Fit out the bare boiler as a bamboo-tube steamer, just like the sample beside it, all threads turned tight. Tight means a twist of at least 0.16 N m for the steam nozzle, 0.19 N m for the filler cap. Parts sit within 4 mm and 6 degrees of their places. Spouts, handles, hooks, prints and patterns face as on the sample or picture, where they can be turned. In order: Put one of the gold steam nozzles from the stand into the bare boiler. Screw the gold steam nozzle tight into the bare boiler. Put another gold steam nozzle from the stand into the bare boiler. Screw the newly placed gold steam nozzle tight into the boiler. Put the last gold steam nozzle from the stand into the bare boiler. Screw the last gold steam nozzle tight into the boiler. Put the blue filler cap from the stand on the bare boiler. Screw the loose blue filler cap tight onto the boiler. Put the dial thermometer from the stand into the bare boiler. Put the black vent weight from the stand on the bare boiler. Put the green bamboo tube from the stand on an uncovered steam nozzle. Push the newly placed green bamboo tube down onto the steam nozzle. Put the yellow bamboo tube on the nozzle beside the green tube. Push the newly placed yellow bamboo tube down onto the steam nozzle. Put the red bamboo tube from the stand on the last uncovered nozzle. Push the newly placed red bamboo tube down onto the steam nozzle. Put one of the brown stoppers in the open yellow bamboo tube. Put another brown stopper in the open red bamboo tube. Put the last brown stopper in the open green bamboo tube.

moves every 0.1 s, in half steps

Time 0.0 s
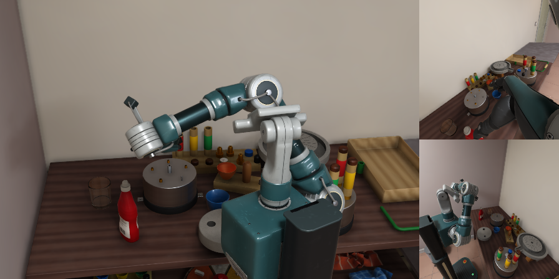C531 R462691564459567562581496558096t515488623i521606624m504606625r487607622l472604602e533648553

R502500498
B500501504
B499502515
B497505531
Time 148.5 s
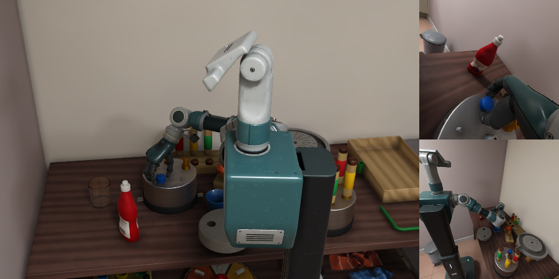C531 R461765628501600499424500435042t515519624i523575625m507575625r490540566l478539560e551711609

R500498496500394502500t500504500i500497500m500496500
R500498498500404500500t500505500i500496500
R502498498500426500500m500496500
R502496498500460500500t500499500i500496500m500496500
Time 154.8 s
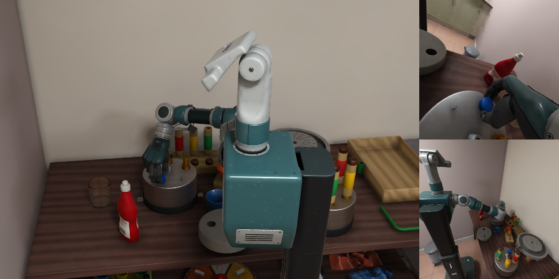C531 R461766628501600498454499411028t515523624i524565625m507565626r490540562l479540556e538703617

R502498498502602500500r500500497l500500498e586532464
R502498498502608500500t501513497m499492497r500500497l500501498
R502498498500608500500t502515497i499493498l500501498
R502500500500608502500t502516496i499492498m499490496r500501497l500501498
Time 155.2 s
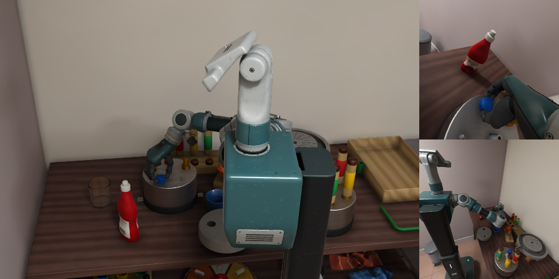C531 R461766628501600498406501465028t514523624i523566625m506566626r490540559l479541553e555709609

R504498500500608500500t502517496l500501498e549558438
R504498500502610500500e528588423
R502500500500612500500t501515496i499490497m500489495r499501499l500501499
R502500498502610500500e483580437
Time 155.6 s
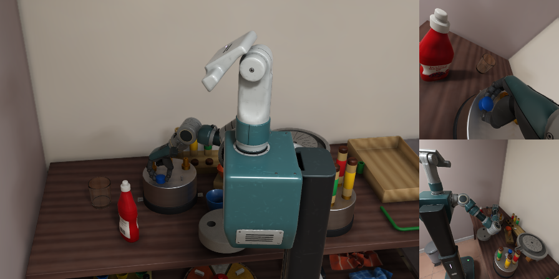C531 R461766628501600498408502539027t515524624i524566625m506566625r490541557l478542551e562722596

R504500498502610500500
R504498498502610498500m500489496r500502499
R504498498500610498500
R504498498500610498500
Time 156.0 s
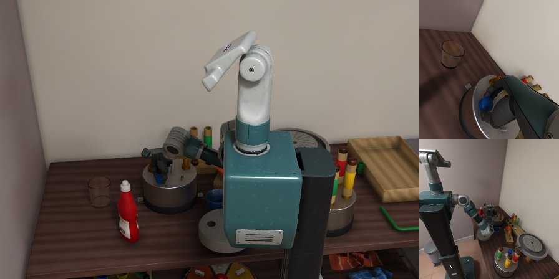C531 R461766628500600498460502592027t516524624i524566625m507566625r490543556l478542551e551738585

R504498498500610498500e393550473
R504498498500602498500
R504498496502592498500i498492498m499490497
R504498496502564498500t500508499i499496499m500496499
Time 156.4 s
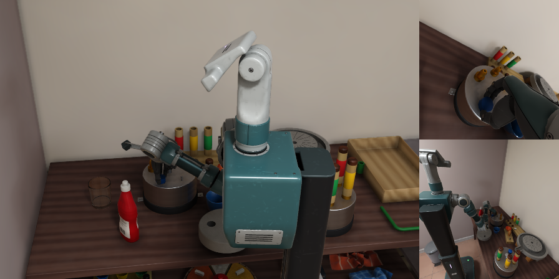C531 R461766628500600499526501596027t516523624i524565625m506565625r490543556l478542551e531746580

R504498496500532498500t500501500i500501500m500501500
Rt500499500i500501500m500501500
Rt500499500i500502500m500502500
R502498498500478500500t500498500i500502500m500502500
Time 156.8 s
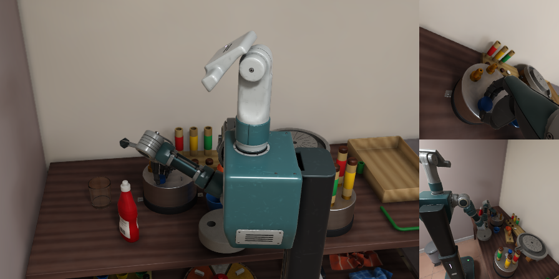C531 R461766628501600498533501594032t516521624i524568625m506567626r490543556l478542551e526747579

R500498500500444500500t500497500i500503500m500504500e561484519
R500498500500414502500t499495500i500507500m500508500r500499502l500500502
R500498498500398502500t499497500r500498506l501498505
R500498498500392502500t499499500r500498504l501497505e609450533
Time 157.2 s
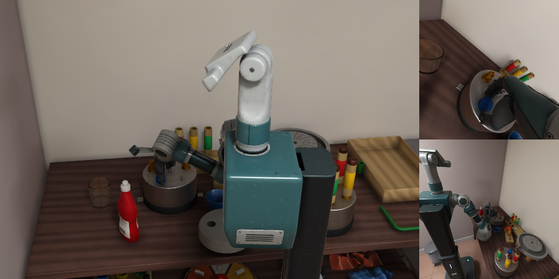C531 R461766628501600498476502597043t516517624i524575625m506575626r490541560l478541554e541743582

R500496498500388502500t499501500r500497504l501498505
R500496498500388502500r500498504l500500503
R498496496500390502500l500500502
R498498496500390502500l500500502
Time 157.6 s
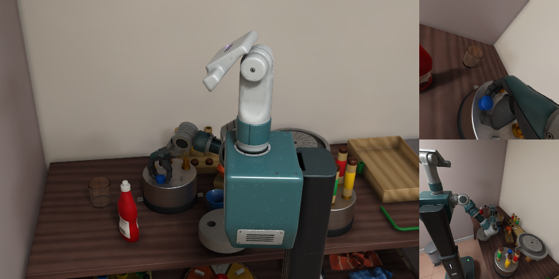C531 R462766628502600498416503554042t515518624i524575625m506575626r490539564l478540558e559729591

R498498498500390504500r500501502e525418561
R500496498500390504500
R498496498500390502500e472450553
R498496498500390502500
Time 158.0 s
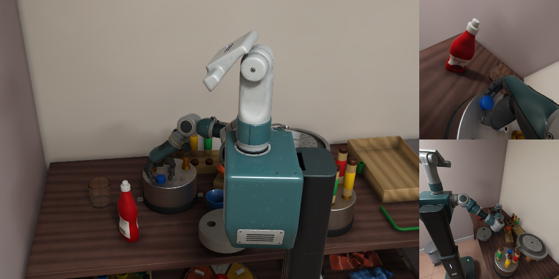C531 R462766628502600499402502480042t515518624i524575625m506575626r490540566l478540559e560715603

R496498496498390502500
R498498496498390502500
R498498496500390500500i500499500m500499500
R500498496500398500500t500505500i500495500m500494500
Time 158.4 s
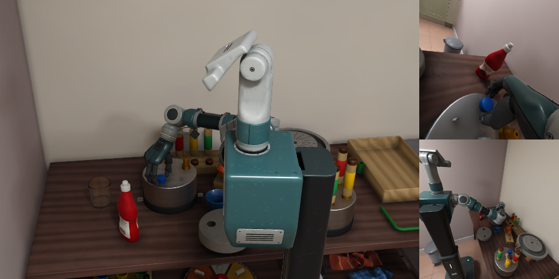C531 R461766628501600499442500418042t515518624i524575625m506575626r490540566l478540559e545709613

R502498496500410500500
R502496498500436500500i500495500m500494499
Rt500499500i500494500m500494500
R502498498500492500500i500494500m500494500
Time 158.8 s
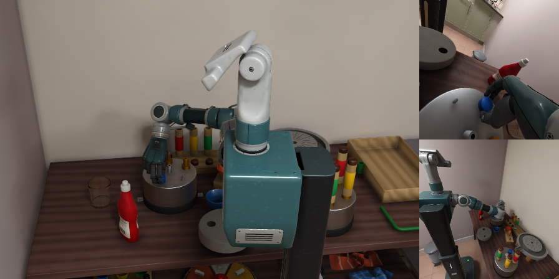C531 R461765628501600498475499403032t515521624i524568626m506567626r490540566l478540559e534703617

Ri500494500m500495500
Rt500502500i499499500m500499499
R504500498500508500500t500510499i499496499m500496498r500500499l500500499
R504500498500538500500t501517497i498493498m499493497r500500497l500500497
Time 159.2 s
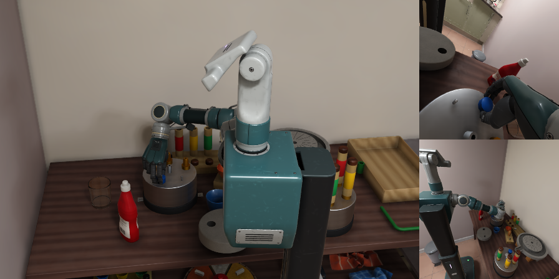C531 R461766628501600498472498404029t515522624i524566626m506566625r490540565l478540559e534704617

R502500498500572500500t501519496i499490497m499490496l501500497
R502500496502596500500t501511498i499494498m500493498r500500497e582534466
R502498498502606500500t502512498i499492498m500492498r500500497l501501498
R502498498500608500500t502514497m500491497l501500498
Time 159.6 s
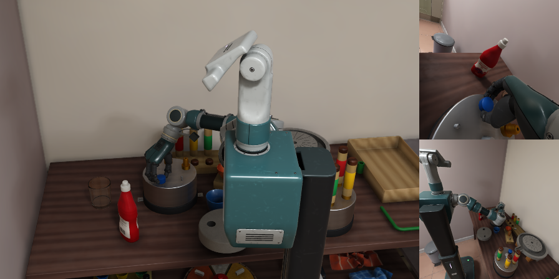C531 R461766628502600499419500441028t514523624i524565625m506566626r490540561l479540556e549710611

R502498498500608502500t503516497i499491498r500500497l500500498
R502498498500608502500t503517496i499490497m500489496r500500497l500500498
R504498498502608500500t504518496l500500498e543550442
R502500498500610500500i498489497r500501498l500501498
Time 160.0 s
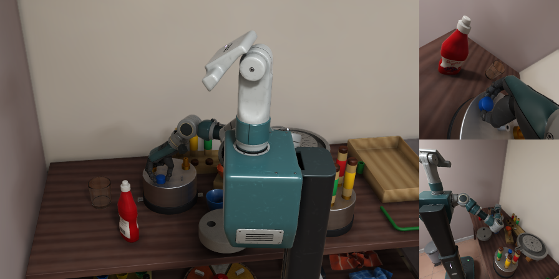C531 R461766628501600498401501512027t514524624i525566626m507566626r490540558l479540553e561716601

R502500498500610500500m499488495l500501498e495580436
R502500498500610500500
R502500498502610498500r499501499l500501499
R502500498502610498500
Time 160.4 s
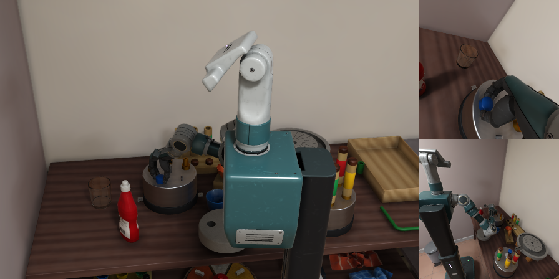C531 R461766629501600498436502577027t516524624i524566626m506565626r490541557l478541551e557732589

R502500498500610498500
R504498498500610498500t500517495r500502499
R504498496500608498500e393544475
R502498496502598498500
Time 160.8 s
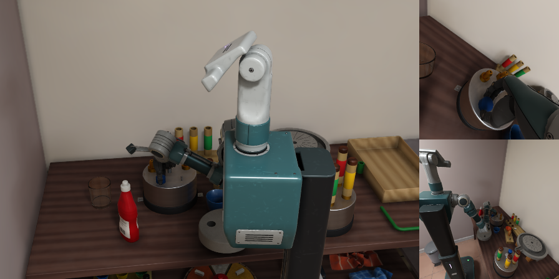C531 R461766628500600498505502600027t516524624i524565626m506565625r490543556l478542551e538744582

R502498496502580498500t500510498i499493498m500494498
R504498496500546498500t501503500i500498500m500498500r500499500
R504498496500518500500t501500500i500501500m500501500
Rt501499500i500502500m500501500
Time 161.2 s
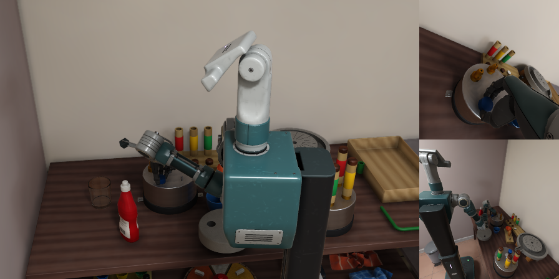C531 R461766628501600498534501594030t516522624i525567626m506566626r490542556l478542551e526747579

R502498498500492500500t500499500i500502500m500502500
R500498498500462500500t500498500i500502500m500502500
R500498500500428500500t500494500i499508499m500508499r500499502l500499501e579478524
R502500498500404500500t499495500m500508499r500499504l501498503
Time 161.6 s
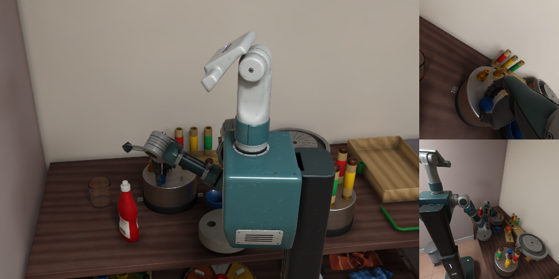C531 R461766628501600498502502600039t516518624i524572626m506572625r490541557l478541552e534745581

R502498498500394502500t499498500r500499503l501497504
R500498498500390502500t499501500m500502500r500499506l501499505
R500496498500390502500
R500496498500390502500i500499500r500500504l500500503
